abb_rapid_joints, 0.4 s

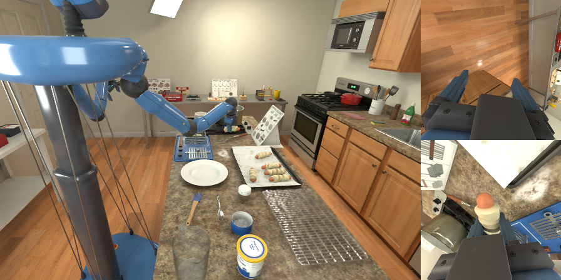R joints 32 40 74 16 -93 74, 659 -497 1078, 43 7 -90, -89 21 -41, 35. L joints 23 36 110 0 -114 69, 607 438 1224, 49 21 -85, 87 -3 50, 94. Torso joints 775. Base. Camera -648 -836 1601, 85 32 -42, 36 -93 2
T_ROB_R: MoveAbsJ [31.6,39.9,74.0,16.5,-93.4,73.7], vmax, fine, tool0;
T_ROB_R: g_MoveTo 34.6;
T_ROB_L: MoveAbsJ [23.0,36.5,109.8,0.1,-114.0,68.6], vmax, fine, tool0;
T_ROB_L: g_MoveTo 94.0;
Set_torso [775.0];
Set_base [0.0,0.0,0.0];

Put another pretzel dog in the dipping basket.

T_ROB_R: MoveAbsJ [21.5,40.5,78.4,11.8,-97.4,50.0], vmax, fine, tool0;
T_ROB_R: g_MoveTo 33.6;
Set_base [0.1,0.0,0.0];
